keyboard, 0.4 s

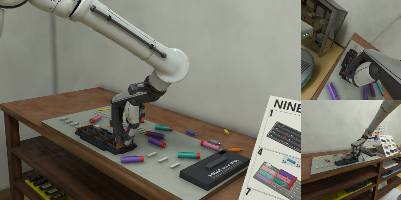R -61 382 889, -6 100 3, -69 -7 72, 0, tips 21 57 176, 33 74 177, 8 76 177, -14 61 80, -31 59 72. Base. Camera 437, 1 28 96, 100 -5 0

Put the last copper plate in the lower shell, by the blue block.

> a1 f7 index 0 -1 0
